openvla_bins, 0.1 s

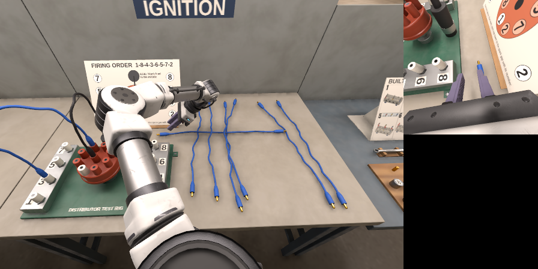R -133 -42 777, -71 53 47, -9 -73 68, 28. Base. Head -2 47. Camera 632, 0 -68 -73

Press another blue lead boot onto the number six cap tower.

130 128 137 128 126 132 66 128 128 128 128 128
